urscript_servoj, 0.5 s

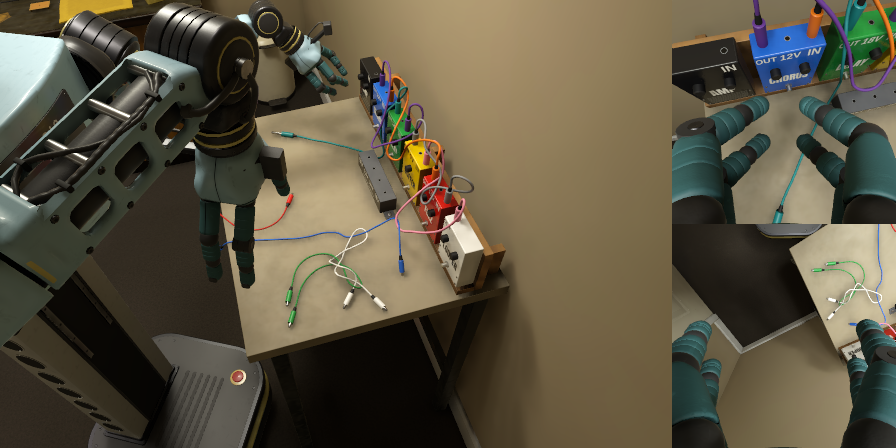R joints 123 21 -92 92 121 -98 -18, 411 -31 445, 0 0 -100, 0 100 0, 112, tips 19 -66 131, 19 66 131, -19 66 131, -19 -66 131. L joints -29 32 57 106 57 -69 71, 348 624 174, 63 18 -75, 27 -96 0, 23, tips 18 20 131, 19 -20 131, -19 -20 131, -19 19 131. Torso joints 756. Base. Camera 604 -349 888, -17 60 -78, 97 23 -4
servoj([2.1440, 0.3705, -1.6131, 1.5994, 2.1126, -1.7175, -0.3124]) # right
rq_move(0) # right
set_thumb([0.019, -0.066, 0.131]) # right
set_index([0.019, 0.066, 0.131]) # right
set_middle([-0.019, 0.066, 0.131]) # right
set_ring([-0.019, -0.066, 0.131]) # right
servoj([-0.5137, 0.5515, 0.9902, 1.8554, 0.9988, -1.2072, 1.2327]) # left
rq_move(202) # left
set_thumb([0.018, 0.020, 0.131]) # left
set_index([0.019, -0.020, 0.131]) # left
set_middle([-0.019, -0.020, 0.131]) # left
set_ring([-0.019, 0.019, 0.131]) # left
set_torso([0.756])
set_base([0.000, 0.000, 0.0000])

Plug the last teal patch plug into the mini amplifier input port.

servoj([2.1431, 0.3714, -1.6139, 1.6020, 2.1116, -1.7159, -0.3115]) # right
servoj([-0.6482, 0.7044, 0.9601, 1.7865, 1.0398, -1.5133, 1.2088]) # left
set_thumb([0.018, 0.020, 0.132]) # left
set_torso([0.757])
set_base([0.000, 0.000, 0.0003])
